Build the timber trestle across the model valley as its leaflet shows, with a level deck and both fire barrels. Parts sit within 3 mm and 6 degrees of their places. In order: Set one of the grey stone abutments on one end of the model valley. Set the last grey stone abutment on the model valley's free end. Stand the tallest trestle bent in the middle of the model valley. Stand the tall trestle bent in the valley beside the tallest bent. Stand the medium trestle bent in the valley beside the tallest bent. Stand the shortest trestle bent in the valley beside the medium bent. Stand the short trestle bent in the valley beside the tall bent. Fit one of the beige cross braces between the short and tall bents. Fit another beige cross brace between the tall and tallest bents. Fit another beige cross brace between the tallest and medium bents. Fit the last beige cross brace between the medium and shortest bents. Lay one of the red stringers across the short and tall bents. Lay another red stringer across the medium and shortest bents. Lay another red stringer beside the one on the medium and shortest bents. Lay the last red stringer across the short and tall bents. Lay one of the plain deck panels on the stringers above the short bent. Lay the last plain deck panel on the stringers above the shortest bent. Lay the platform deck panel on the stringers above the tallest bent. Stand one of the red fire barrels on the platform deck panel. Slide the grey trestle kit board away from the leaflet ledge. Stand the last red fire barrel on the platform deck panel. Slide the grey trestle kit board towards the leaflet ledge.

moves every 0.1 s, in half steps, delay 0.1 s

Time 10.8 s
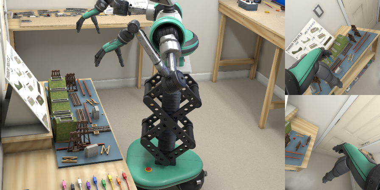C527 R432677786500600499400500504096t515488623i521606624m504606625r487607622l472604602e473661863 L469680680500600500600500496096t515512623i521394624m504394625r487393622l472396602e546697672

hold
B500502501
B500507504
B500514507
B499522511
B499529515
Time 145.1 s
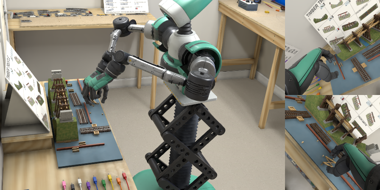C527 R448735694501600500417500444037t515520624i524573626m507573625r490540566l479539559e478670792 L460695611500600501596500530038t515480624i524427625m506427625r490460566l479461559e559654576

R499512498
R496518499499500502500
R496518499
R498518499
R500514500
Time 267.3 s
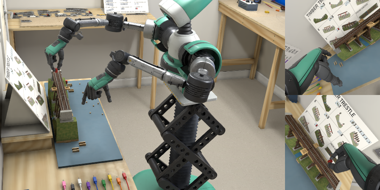C527 R406691673501600500422501437003t515534625i517557626m507545563r490543556l478542551e467656759 L461695611500600500596500530067t516509624i515397624m506457574r490460566l478461560e558656576

R508518409499506502500e501500419
R506524437
R503524461
R503522484
R502516494
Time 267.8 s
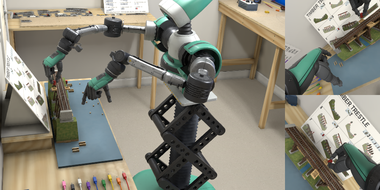C527 R408697656501600500420501440003t515534625i517557626m507545563r490543556l478542551e468658745 L461695611500600500596500530067t516509624i515397624m506457574r490460566l478461560e558656576

hold
hold
R500498500500502500500
hold
Rt503512496i501489496r500501500
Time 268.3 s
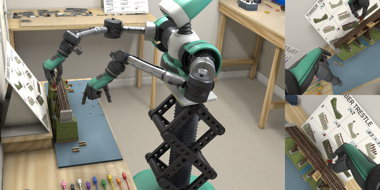C527 R408698655501600500420500440003t515534625i517557626m507545563r490543556l478542551e468658745 L461695611500600500596500530067t516509624i515397624m506457574r490460566l478461560e558656576

hold
hold
R499504502
R499506502502500499500
R499508502
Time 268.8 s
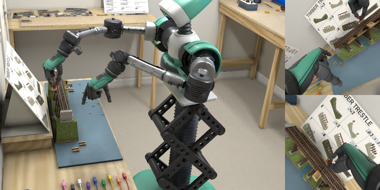C527 R408699655501600500420501441002t517534624i516558626m507545563r490543556l478542551e468658745 L461695611500600500596500530067t516509624i515397624m506457574r490460566l478461560e558656576

R500506500
R500506500
R500504500
R500504500
R500504500
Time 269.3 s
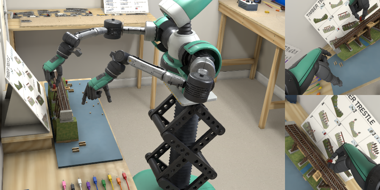C527 R407700656501600501420502441002t517534624i516558626m507545563r490543556l478542551e468659744 L461695611500600500596500530067t516509624i515397624m506457574r490460566l478461560e558656576

hold
hold
hold
R502500501t500506498i501494498
Rt499500500i500499500
R500492500t500499500i500501500
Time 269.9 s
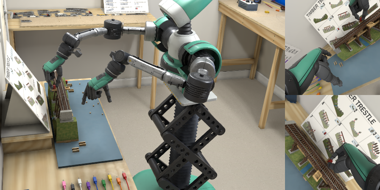C527 R408701655501600501420502440003t516533624i516558626m507545563r490543556l478542551e468659744 L461695611500600500596500530067t516509624i515397624m506457574r490460566l478461560e558656576

R499484502t501499500i500502500
R501472511500498500500t501498500i500502500
R503468526500496500500t500501500i500499500
R504474557500494500500t500496500i499505500m500500501r500499501l500500501
R505488587500492500500t499495500i499507500m500498504r500498504l500500503e499498594
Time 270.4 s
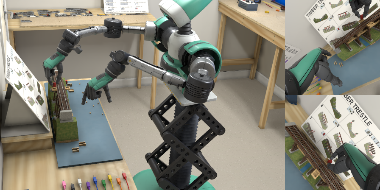C527 R408696659501600501421501439006t517531625i516560626m507545563r490543556l478542551e467657750 L461695611500600500596500530067t516509624i515397624m506457574r490460566l478461560e558656576

R507500617498488499500m500499503r500499503l500499503e505504618
R509504632498486499500t499498500m500499507r500498506l501498505
R508508640501486498500m500500504r500500504
R508512640501486498500r500500504l500500502
R509512638501486498500m499500502r500500502l500500502
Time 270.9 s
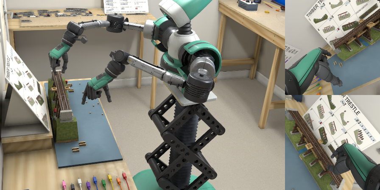C527 R409696689500600500427500431014t516527625i515567626m507544570r490541562l478540557e472661780 L461695611500600500596500530067t516509624i515397624m506457574r490460566l478461560e558656576

R509516638501486498500r500500502l501499502e554512606
R507522638501486498500m500500502r500500502l501499503e558510594
R503528637500486500500m500500502r500500502e560512585
R500540634500486500500i500499499m500500502r500499501e555516568
R496554626501486498500m500500502r500499501e554514558
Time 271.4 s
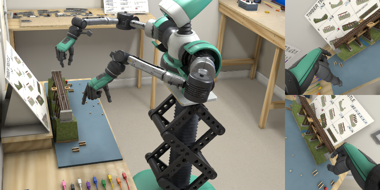C527 R411701723499600500436499423013t516527625i515567626m506543572r490541566l479539560e486664803 L461695611500600500596500530067t516509624i515397624m506457574r490460566l478461560e558657576

R488574611499488498500m500500502
R483592593499488498500
R477598564500488500500
R477590535500490500500
R481572513500492500500
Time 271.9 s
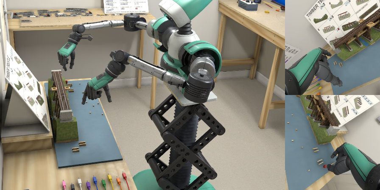C527 R407722746500600499445499417013t516527625i515567625m506543574r490540566l479539560e491670808 L461695611500600500596500530067t516509624i515397624m506457574r490460566l478461560e558656576

R487554502
R494534498
R498520499
hold
hold
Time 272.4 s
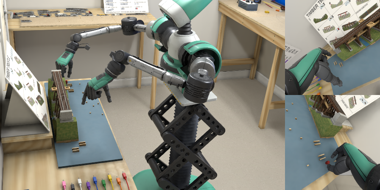C527 R404732747501600499447499415013t516527625i515567625m506543574r490540566l479539560e489673806 L461695611500600500596500530067t516509624i515397624m506457574r490460566l478461560e558656576

hold
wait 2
R500506500500498500500
R502512501
R502518499
R500518500
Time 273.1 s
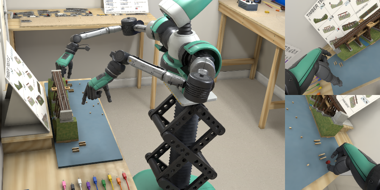C527 R404734747501600499448499415013t516527625i515567625m506543574r490540566l479539560e489673805 L461695611500600500596500530067t516509624i515397624m506457574r490460566l478461560e558656576

R500516500
R500512500
R500508500
R500506500
hold
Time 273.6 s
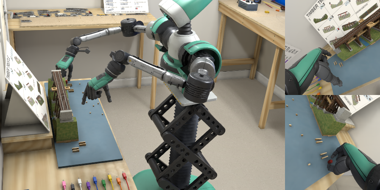C527 R404738747501600499448499415013t516527625i515567625m506543574r490540566l479539560e489674805 L461695611500600500596500530067t516509624i515397624m506457574r490460566l478461560e558656576

hold
Rt500504500i500498500
Rt499506500i500496500
hold
Rt499505500i500496500
Rt500505500i500496500
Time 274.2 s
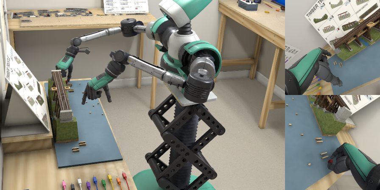C527 R404738747501600499448499415006t515532625i515563625m506543574r490540566l479539560e489674805 L461695611500600500596500530067t516509624i515397624m506457574r490460566l478461560e558656576

Rt500505500i500496500
Rt500506500i500495500
Rt501504499i501497499
Rt501508497i501493497m500500498r500500498l500500498
Rt501512495i502489496m500500497r500500497l501500497
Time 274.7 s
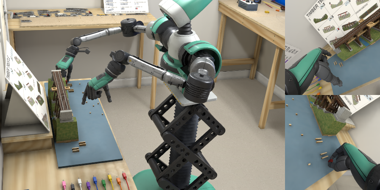C527 R404738747501600499448499415001t515536625i516561625m506543574r490540566l479539560e489674805 L461695611500600500596500530067t516509624i515397624m506457574r490460566l478461560e558656576

hold
Ri502489497m500500497r500500497l501501497
Rm500500497r500500497
Rm500500497l500500498
Rt502511497m500500497r500500497l500500498
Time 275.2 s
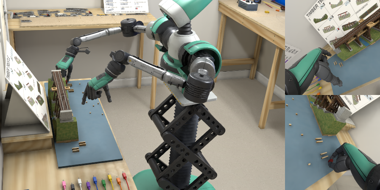C527 R404738747501600499448499415000t514537624i516560625m506543569r490540561l479540555e489674805 L461695611500600500596500530067t516509624i515397624m506457574r490460566l478461560e558656576

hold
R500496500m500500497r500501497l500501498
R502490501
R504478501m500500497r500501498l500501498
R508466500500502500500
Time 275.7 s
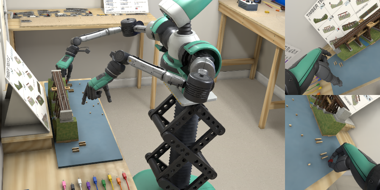C527 R405736747501600499448499415000t515536624i516560625m507544565r490541558l479541553e489674805 L460695611500600500596500530067t516509624i515397624m506457574r490460566l478461560e558656576

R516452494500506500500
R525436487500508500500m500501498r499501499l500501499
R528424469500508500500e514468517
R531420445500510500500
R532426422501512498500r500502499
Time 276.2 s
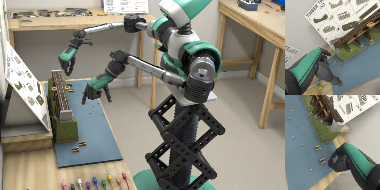C527 R410720741500600499442499418001t515537624i516560625m507545563r490542556l478542551e492668809 L461695611500600500596500530067t516509624i515397624m506457574r490460566l478461560e558656576

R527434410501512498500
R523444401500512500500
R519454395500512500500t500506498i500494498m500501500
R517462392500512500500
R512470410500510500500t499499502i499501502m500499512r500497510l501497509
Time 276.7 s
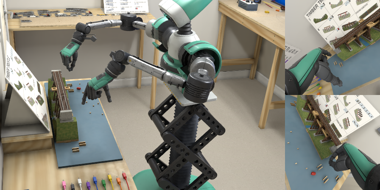C527 R416707716501600499434500425000t515543623i517554624m507545563r490543556l478542551e484665801 L461695611500600500596500530067t516509624i515397624m506457574r490460566l478461560e558656576

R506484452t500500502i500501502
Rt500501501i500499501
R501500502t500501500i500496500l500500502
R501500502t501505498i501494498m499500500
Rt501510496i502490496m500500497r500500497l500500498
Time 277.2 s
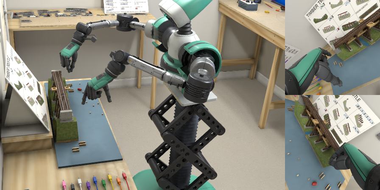C527 R417705710500600499432500427000t515541625i516553626m506544574r490540566l479539560e481665798 L461695611500600500596500530067t516509624i515397624m506457574r490460566l478461560e558656576

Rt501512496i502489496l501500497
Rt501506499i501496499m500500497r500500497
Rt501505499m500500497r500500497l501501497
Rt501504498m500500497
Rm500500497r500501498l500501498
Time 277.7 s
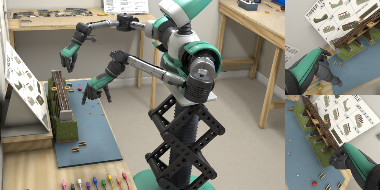C527 R417705710500600499432500427000t515543625i517554626m506544569r490540561l479540556e481665798 L461695611500600500596500530067t516509624i515397624m506457574r490460566l478461560e558656576

Ri500496498
R501492498500506500500t500502499i500498499m500501500r500501500
R499484498500512500500t500494500i499506500m500500503r500500502l500500502
R495470488500524500500t500485500i499513500m500500506r500498503l501498503
R488462478500536500500t500484500i499514500r500498504
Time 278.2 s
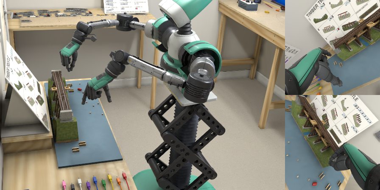C527 R417702710501600499426500433000t515537624i516558625m506544571r490541562l479539556e481664797 L461695611500600500596500530067t516509624i515397624m506457574r490460566l478461560e558656576

R478458460500550500500i499510500r500499503l500499502
R467462444502560501500m500500501
R459472434502564501500r500501501
R457480429502566501500r500501501l500501501e457470391
R459488434500562500500
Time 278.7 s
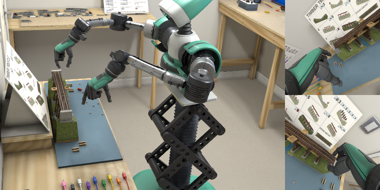C527 R408694696501600499403501477015t515525624i515568626m506544574r490540565l479539559e471659778 L460695611500600500596500530067t516509624i515397624m506457574r490460566l478461560e558656576

R464492439501556502500t500501500
R472502454501544502500
R481506467501532502500
R487510481500522500500
R495510490500514500500
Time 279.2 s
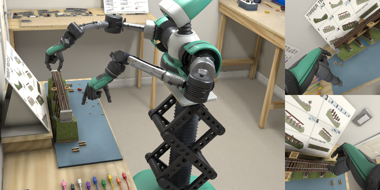C527 R402694685501600499401501512014t515526624i515568626m506544574r490540566l479539559e467656758 L461695611500600500596500530067t516509624i515397624m506457574r490460566l478461560e558656576

R499508498
hold
hold
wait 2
R507494511504494499500
R517492522509486498500
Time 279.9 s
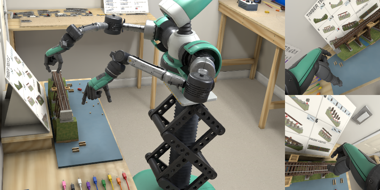C527 R402695685501600500401501515014t515526624i515568626m506544574r490540566l479539559e467657757 L461695611500600500596500530067t516509624i515397624m506457574r490460566l478461560e558656576

R532500539516474501500
R544512555523464501500
R558524571531454501500e518500593
R567532583534446504500e526500602
R572540586536442506500e537504609
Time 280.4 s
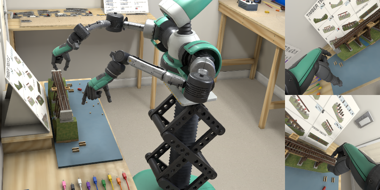C527 R412698698497598518401499485014t515526624i515568626m506544574r490540566l479539559e470657776 L461695611500600501596500530067t516509624i515397624m506457574r490460566l478461560e558657576

R572544588536442511500
R568554587535442515500
R563568583535442517500
R549586573532442520500
R534596560527442523500
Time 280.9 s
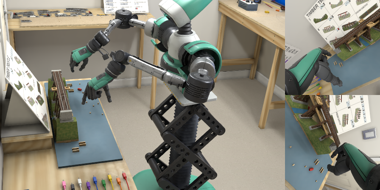C527 R427711721469587539421499439014t515526624i515568626m506544574r490540566l479539559e485662802 L461695611500600500596500530067t516509624i515397624m506457574r490460566l478461560e558656576

R515598540523448521500
R500588521517456520500
R492570506512468516500
R491550502507478512500
R494530500
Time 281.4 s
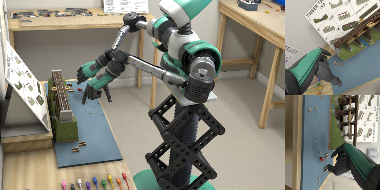C527 R428731727440573534450500414014t515526624i515568626m506544574r490540566l479539559e493669809 L461695611500600500596500530067t516509624i515397624m506457574r490460566l478461560e558656576

R498518501501496502500e497500497
R500508500
hold
hold
hold
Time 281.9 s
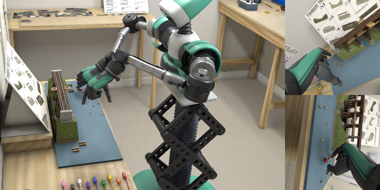C527 R427735727438571533453500412014t515526624i515568626m506544574r490540566l479539559e492669809 L461695611500600500596500530067t516509624i515397624m506457574r490460566l478461560e558656576

hold
R500506500498498499500
R502512501
R501518502500498500500
R502518501500498500500
R502518501
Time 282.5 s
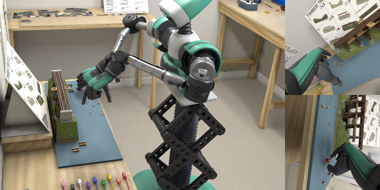C527 R427738728438571532454499411014t515526624i515568626m506544574r490540566l479539559e492670809 L461695611500600500596500530067t516509624i515397624m506457574r490460566l478461560e558656576

R502514501
R500510500
R500506500
hold
hold
Rt501501500i500498500
